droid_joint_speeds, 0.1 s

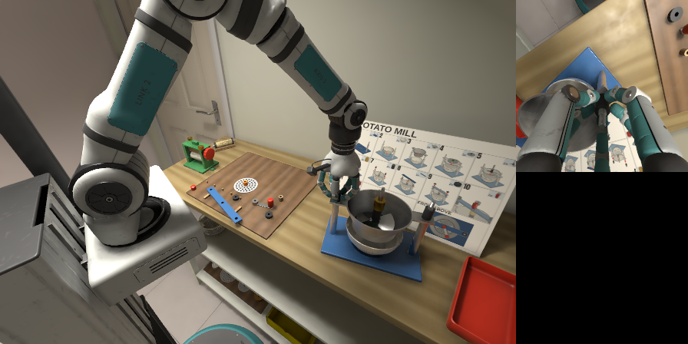R joints 15 31 105 0 44 -40, 569 -132 1186, 0 0 -100, 90 43 0, 24, tips 0 -20 146, 19 -6 147, 13 16 146, -11 16 146, -19 -6 147. Torso joints 955. Base. Camera 96 -456 1650, 44 70 -56, 81 -58 -10

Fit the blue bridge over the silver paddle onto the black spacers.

[0.00, 0.00, 0.00, 0.00, 0.00, 0.00, 0.79, 0.000, 0.000, 0.000, 0.000, 0.000, 0.000, 0.000, 0.000, 0.000, 0.000, 0.000, 0.000, 0.000, 0.000, 0.000, 0.000, 0.000, 0.000, 0.00]
